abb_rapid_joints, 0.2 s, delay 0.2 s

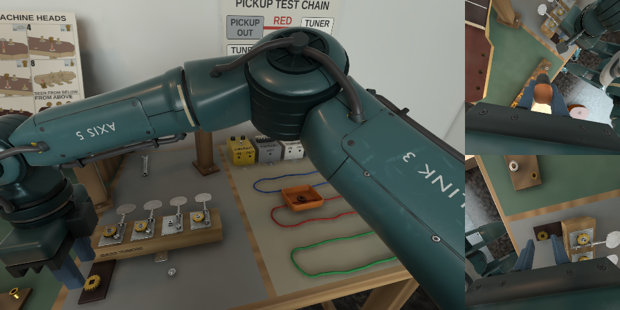R joints 119 -17 -106 75 -56 76 -6, 357 169 65, 0 0 -100, 100 -1 0, 33. L joints 154 64 -123 92 -50 109 145, 374 352 261, 0 -23 -97, -91 -39 9, 28. Torso joints 271. Base. Camera 118 -20 374, 85 -19 -49, -22 -97 0
T_ROB_R: MoveAbsJ [119.2,-16.6,-105.6,75.1,-55.8,76.3,-6.2], vmax, fine, tool0;
T_ROB_R: g_MoveTo 33.4;
T_ROB_L: MoveAbsJ [154.4,64.0,-123.2,91.7,-50.4,109.0,144.6], vmax, fine, tool0;
T_ROB_L: g_MoveTo 28.4;
Set_torso [270.6];
Set_base [0.0,0.0,0.0];

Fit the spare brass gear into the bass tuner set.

T_ROB_R: MoveAbsJ [117.2,-16.9,-107.4,76.6,-57.4,73.6,-5.1], vmax, fine, tool0;
T_ROB_L: g_MoveTo 0.0;
